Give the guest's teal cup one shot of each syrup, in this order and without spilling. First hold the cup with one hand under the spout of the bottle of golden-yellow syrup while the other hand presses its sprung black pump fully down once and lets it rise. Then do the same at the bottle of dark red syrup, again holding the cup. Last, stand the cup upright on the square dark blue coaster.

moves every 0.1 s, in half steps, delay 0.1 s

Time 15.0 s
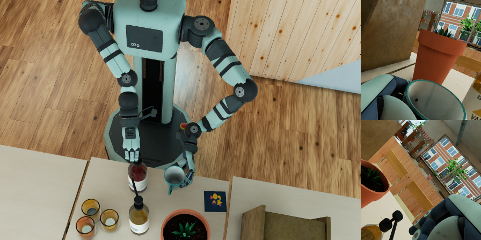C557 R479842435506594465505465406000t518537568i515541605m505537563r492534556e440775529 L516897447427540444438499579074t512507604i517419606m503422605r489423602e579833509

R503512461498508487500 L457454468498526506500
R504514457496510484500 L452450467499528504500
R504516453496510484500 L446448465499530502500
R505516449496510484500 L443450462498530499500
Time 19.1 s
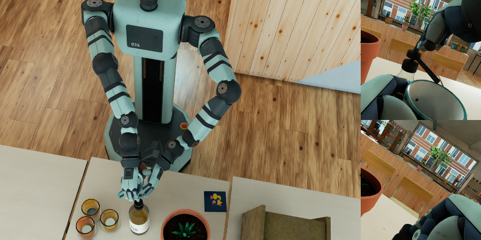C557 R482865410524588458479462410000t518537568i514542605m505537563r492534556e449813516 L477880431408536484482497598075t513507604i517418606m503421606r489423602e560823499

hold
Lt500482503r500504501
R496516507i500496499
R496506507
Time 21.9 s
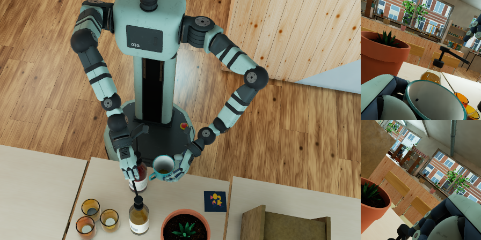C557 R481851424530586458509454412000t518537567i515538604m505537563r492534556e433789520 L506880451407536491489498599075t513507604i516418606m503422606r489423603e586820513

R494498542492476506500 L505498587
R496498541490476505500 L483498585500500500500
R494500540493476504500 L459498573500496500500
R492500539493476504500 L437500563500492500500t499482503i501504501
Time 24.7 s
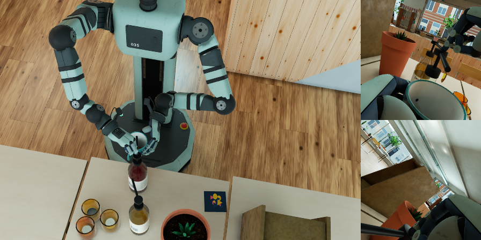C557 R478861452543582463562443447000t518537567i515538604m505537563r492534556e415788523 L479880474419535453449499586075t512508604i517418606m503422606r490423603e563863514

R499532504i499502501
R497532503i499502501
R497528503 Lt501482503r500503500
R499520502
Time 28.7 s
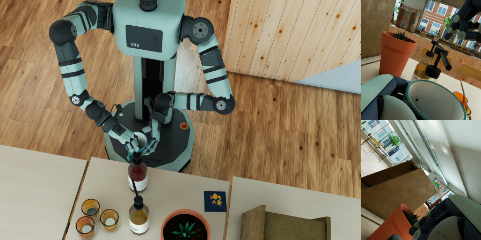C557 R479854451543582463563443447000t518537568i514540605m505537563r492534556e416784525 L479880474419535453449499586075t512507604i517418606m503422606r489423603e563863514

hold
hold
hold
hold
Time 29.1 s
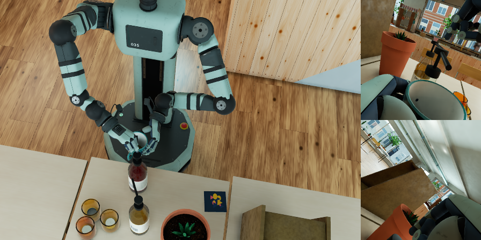C557 R479854451543582463563443447000t518537568i514540605m505537563r492534556e416784525 L479880474419535453449499586075t512507604i517418606m503422606r489423603e563863514

hold
hold
hold
hold
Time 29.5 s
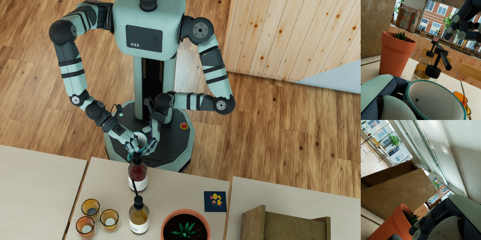C557 R479854451543582463563443447000t518537568i514540605m505537563r492534556e416784525 L479880474419535453449499586075t512507604i517418606m503422606r489423603e563863514

R499484504 L507496512500498500500t499483503m501511500e511526526
R497468503 L518496522502496501500e517552555
R486458511 L531498530502494501500e521566577
R472458517 L543498532499490502500e522562586
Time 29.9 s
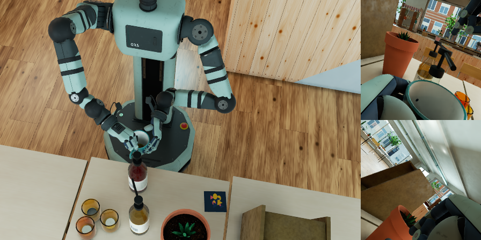C557 R478850451543582463562443447000t518537568i514540605m505537563r492534556e415782526 L482880476420536452448498585076t512508604i517418606m503422606r489423603e565868519

R457466518 L559500526498486501500e530544582
R450476520 L570504517500484500500e539522572
R446482521 L580510499500480500500e548508563
R447482522 L583514481499478502500e550492549
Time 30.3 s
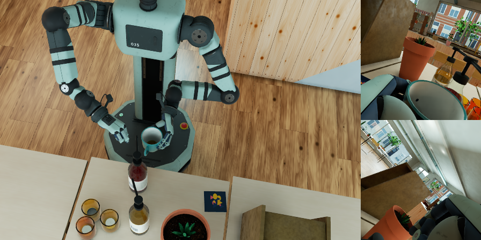C557 R469843455543582463562443447000t518537568i514540605m505537563r492534556e410776532 L496880480425535443439498579076t511508604i517418606m503422606r489423603e572878537

R447482522 L583516467499478502500t501482503e551474518
R449482522 L582518458499478502500e547462497
R457486518 L577518452498480499500e541460489
R469490514 L575520452500480500500e534464491
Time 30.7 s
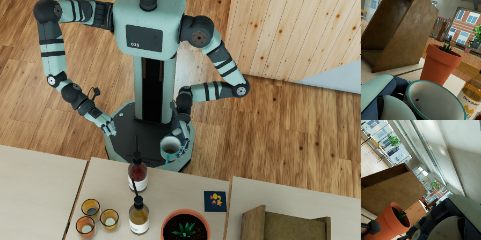C557 R458840459543582463562443447000t518537568i514540605m505537563r492534556e403774538 L514885471435534432427498569075t512507604i517418606m503422606r489423603e582873543

R485494508 L574520449500480500500
L572520447500480500500
L572520449500480500500
L570518448498480499500
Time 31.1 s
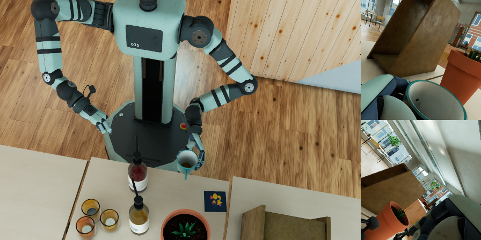C557 R455839461543582463563443447000t518537568i514540605m505537563r492534556e400773541 L530890459446534423418498557075t512507604i517418606m503422606r489423603e589866541

L570518448498480499500e508486494
L569518446500480500500t502482503e504490495
L568520447501480498500e500494492
L568520449500482500500e497498491
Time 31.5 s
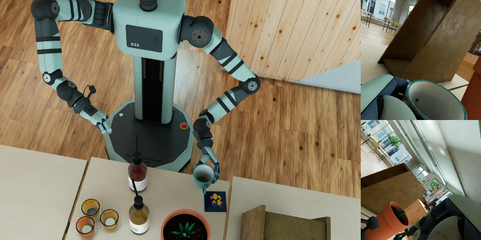C557 R455839460543582463563443447000t518537568i514540605m505537563r492534556e400773541 L546894447457534416410498545075t512507604i517418606m503422606r489423603e591862539

L559524455500484500500
L548530464500486500500
L530538478
L511542493501496498500
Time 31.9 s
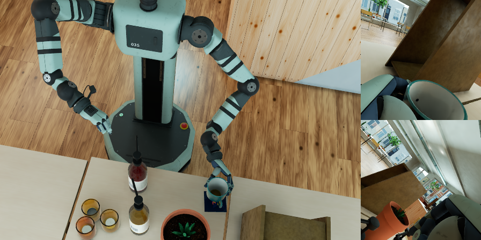C557 R455839460543582463563443447000t518537568i514540605m505537563r492534556e400773541 L558901437467534412406498534075t513507604i517418606m503422606r489423602e589863537

L501536502
L499526504
L499520504
L497516503
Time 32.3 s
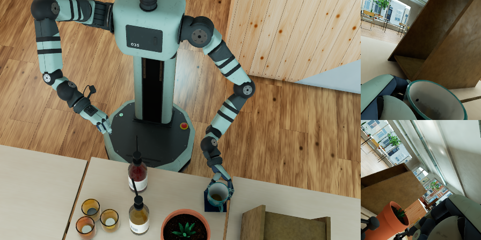C557 R455839460543582463563443447000t518537568i514540605m505537563r492534556e400773541 L559909436468535412406498533075t513507604i517418606m503422606r489423602e586866537

hold
Lt499482503i499504501
hold
L499504502
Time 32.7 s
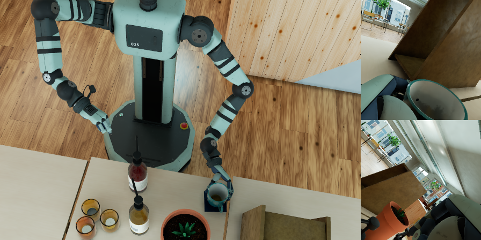C557 R455839461543582463563443447000t518537568i514540605m505537563r492534556e400773541 L559910436469534411406498533075t514508604i517417606m504422606r490423602e585867536

hold
hold
Lt499491502i500503501m500505500r500501500
Lt500499500i501500500m500500501r500499500
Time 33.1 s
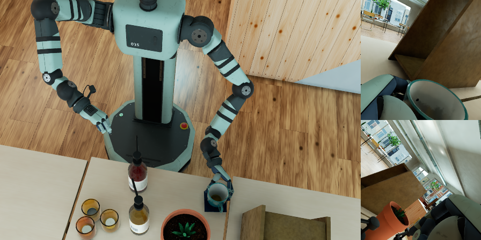C557 R455839461543582463563443447000t518537568i514540605m505537563r492534556e400773541 L559910436469534411406498533076t514508604i517417606m504422606r490423602e585867536

Lt500501500i500499500m500499500
Lm500499500r500499500
Lt500499500m500499500r500498500
Lt499499500i500499500m500498500r500498500
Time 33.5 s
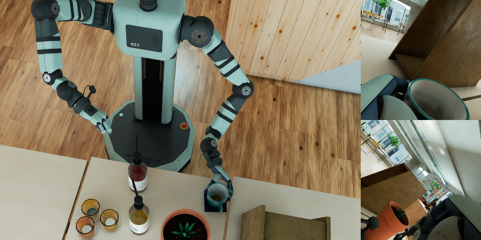C557 R455839461543582463563443447000t518537568i514540605m505537563r492534556e400773541 L559911436468535412406498533081t514511603i517415606m504421606r490422602e585867536

L498500501t499504497i500495498m500495500r500494500
Lt504511494i500488494m500487498r500488499
Lt499513492i500485491m500486495r500483495
Lt498509495i500484490m500488495r500485494
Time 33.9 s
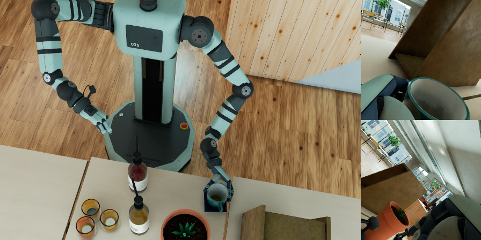C557 R455839461543582463563443447000t518537568i514540605m505537563r492534556e400773541 L559911436468535412406498533081t516517600i517409603m504412606r490413602e585867536

Lt497503498i500492495m500491495
Lt499499501i500499500r500495497
L502496509t500502498i500499499m500493495r500494496
L507492519t500506495i500496496m500492494r500492494
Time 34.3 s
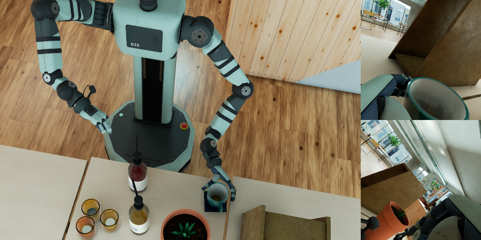C557 R455839461543582463563443447000t518537568i514540605m505537563r492534556e400773541 L559911436468535412406498533081t513522597i517398597m504401600r489401596e584867536

L511486533t500508493i500492493m500490493r500492494e521492521
L513478546i500493494m500492494r500493494
L517470553
L519460554
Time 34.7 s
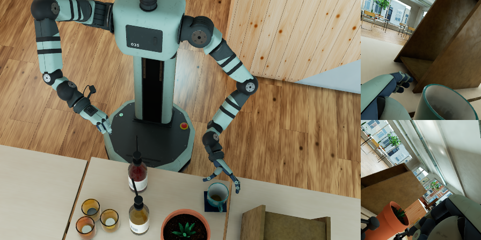C557 R455839461543582463563443447000t518537568i514540605m505537563r492534556e400773541 L562908444468535412406498533081t513530590i517391591m504391592r489391589e589865540

L516456551
L514456544
L511462533
L506472523
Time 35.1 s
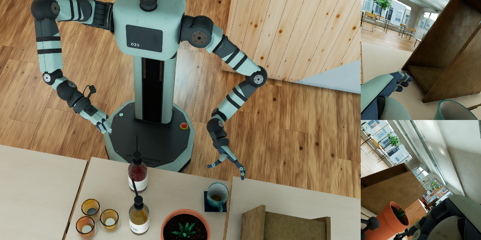C557 R455839461543582463563443447000t518537568i514540605m505537563r492534556e400773541 L566899454468535412406498533081t513530590i518390590m504390591r489390588e597857545

L502482515
hold
L499496502
hold
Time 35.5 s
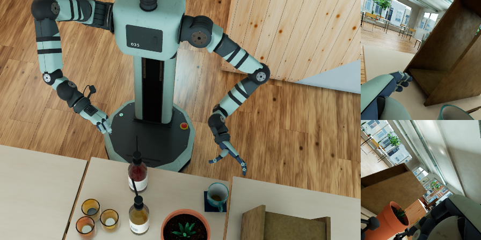C557 R455839461543582463563443447000t518537568i514540605m505537563r492534556e400773541 L566896456468535412406498533081t513530590i518390590m504390591r489390588e599854546

hold
hold
hold
hold
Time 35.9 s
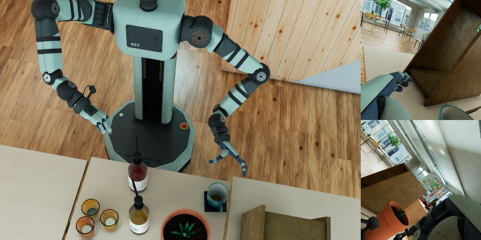C557 R455839461543582463563443447000t518537568i514540605m505537563r492534556e400773541 L566896456468535412406498533081t513530590i518390590m504390591r489390588e599854546

hold
hold
hold
hold
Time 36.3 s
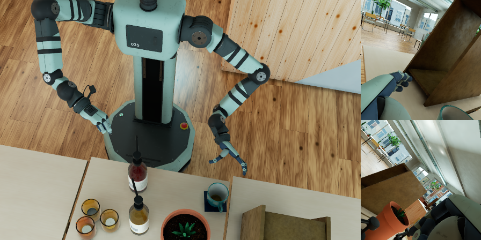C557 R455839461543582463563443447000t518537568i514540605m505537563r492534556e400773541 L566896456468535412406498533081t513530590i518390590m504390591r489390588e599854546

hold
hold
hold
hold
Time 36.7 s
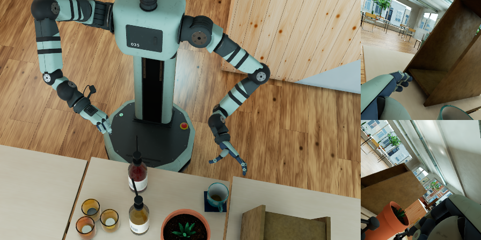C557 R455839461543582463563443447000t518537568i514540605m505537563r492534556e400773541 L566896456468535412406498533081t513530590i518390590m504390591r489390588e599854546

hold
hold
hold
hold
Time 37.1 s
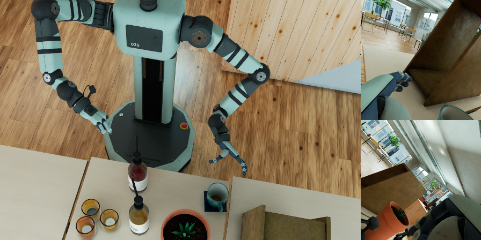C557 R455839461543582463563443447000t518537568i514540605m505537563r492534556e400773541 L566896456468535412406498533081t513530590i518390590m504390591r489390588e599854546

done
